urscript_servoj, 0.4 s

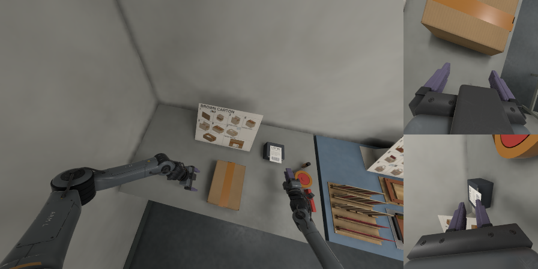R joints -16 31 -9 63 15 16 -57, 422 -521 141, 92 -16 -37, -38 -7 -92, 24. L joints 52 29 -100 85 -39 -9 36, 368 35 166, -6 -45 -89, -99 14 0, 94. Torso joints 761. Base. Head 0 63. Camera 223 0 1034, 45 0 -89, 0 -100 0
servoj([-0.2849, 0.5442, -0.1623, 1.1054, 0.2564, 0.2868, -0.9956]) # right
rq_move(189) # right
servoj([0.9031, 0.5049, -1.7437, 1.4819, -0.6750, -0.1540, 0.6249]) # left
rq_move(1) # left
set_torso([0.761])
set_base([0.000, 0.000, 0.0000])
set_head([-0.0010, 1.1007])

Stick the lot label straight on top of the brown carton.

servoj([-0.2857, 0.5473, -0.1606, 1.1047, 0.2561, 0.2882, -0.9946]) # right
servoj([0.9017, 0.5014, -1.7433, 1.4810, -0.6735, -0.1547, 0.6258]) # left
set_base([0.016, 0.049, -0.0480])
